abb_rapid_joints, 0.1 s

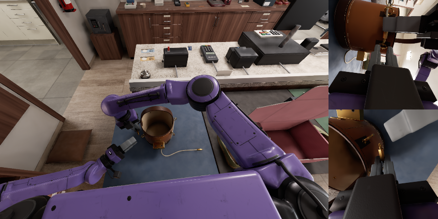R joints 97 -14 70 73 -42 -104 -80, 396 115 965, -5 -25 -97, -27 94 -22, 8. L joints 49 83 67 133 75 -44 -103, 328 129 962, 59 -80 -5, 1 -5 100, 15. Torso joints 826. Base. Head -6 56. Camera 120 -7 1530, 56 -6 -83, -10 -99 0
T_ROB_R: MoveAbsJ [97.4,-14.1,69.9,73.1,-42.1,-103.8,-79.5], vmax, fine, tool0;
T_ROB_R: g_MoveTo 8.2;
T_ROB_L: MoveAbsJ [48.9,83.1,67.1,133.1,74.9,-44.1,-103.4], vmax, fine, tool0;
T_ROB_L: g_MoveTo 15.2;
Set_torso [826.3];
Set_base [0.0,0.0,0.0];
Set_head [-6.0,55.9];

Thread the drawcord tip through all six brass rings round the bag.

T_ROB_R: MoveAbsJ [97.2,-13.2,71.2,79.1,-47.7,-105.3,-90.5], vmax, fine, tool0;
T_ROB_R: g_MoveTo 0.5;
T_ROB_L: MoveAbsJ [44.2,75.8,66.9,132.6,84.5,-51.8,-112.2], vmax, fine, tool0;
Set_head [-6.0,55.8];
